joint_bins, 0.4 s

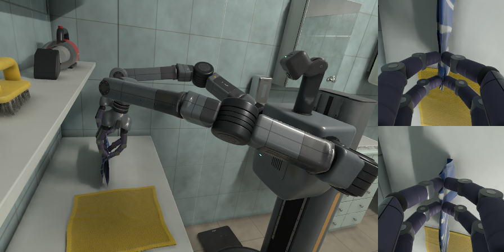R joints -45 126 30 67 -53 69 -9, 731 -459 1014, 23 10 -97, -97 -8 -24, 0, tips 22 -5 176, 22 13 176, -22 9 175, -22 -9 176. L joints 110 -17 -117 34 -61 77 -130, 715 -243 1013, 25 -5 -97, -97 -7 -25, 0, tips 22 8 176, 22 -10 176, -22 -7 176, -22 12 176. Torso joints 555. Camera 690 588 1445, -32 -88 -35, -95 30 11

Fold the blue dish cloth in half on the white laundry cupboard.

124 131 133 119 136 126 119 0 128 128 128 128 128 128 128 128 128 128 128 128 131 126 128 121 126 128 127 0 128 128 128 128 128 128 128 128 128 128 128 128 128
